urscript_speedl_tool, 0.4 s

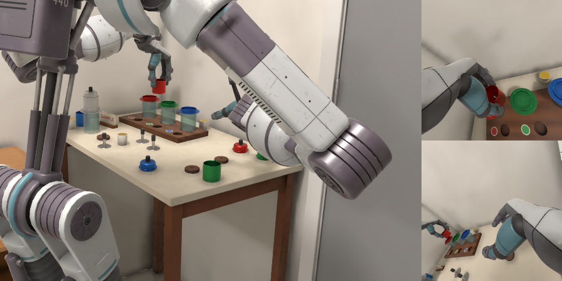R 68 410 1578, -58 38 72, 78 -1 63, 41, tips 21 16 154, 22 100 155, 8 55 93. L -182 413 2040, 0 100 -1, -50 -1 -86, 46, tips 22 -23 153, 34 -89 154, 9 -89 154. Base. Camera 581, 1 30 95, 100 -4 0

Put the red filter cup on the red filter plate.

speedl(in_tool([0.000, 0.000, 0.000, 0.00, 0.00, 0.00]), a=5) # right
rq_move(166) # right
set_thumb([0.000, 0.000, 0.000]) # right
set_index([0.000, 0.000, 0.000]) # right
set_middle([0.000, 0.000, 0.000]) # right
speedl(in_tool([-0.093, -0.010, 0.005, 0.00, 0.00, 0.04]), a=5) # left
rq_move(189) # left
set_thumb([0.000, 0.000, 0.000]) # left
set_index([0.000, 0.000, 0.000]) # left
set_middle([0.000, 0.000, 0.000]) # left
set_base([0.000, 0.000, 0.000])
